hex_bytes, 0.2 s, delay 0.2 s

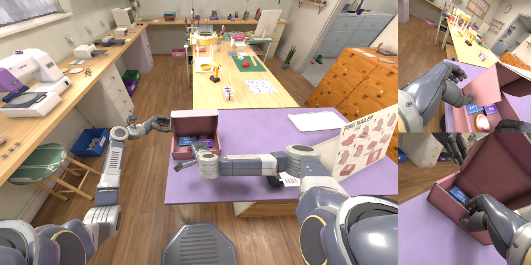R -18 582 349, -5 98 21, -23 -21 95, 0, tips 17 44 123, 28 57 125, 4 54 125, -13 52 120, -27 52 108. L -149 502 476, 90 43 8, 9 0 -100, 47, tips 15 -18 124, 21 -79 125, 4 -79 125, -12 -79 122, -28 -81 109. Base. Head -3 49. Camera 1428, 0 76 65, 100 0 0

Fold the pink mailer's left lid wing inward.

800800800800800800FFF80080080080680F8098008008008008008008008008008487C38658008008008FB80079F7FE80082480080080F80080081E800802829800800800800800800
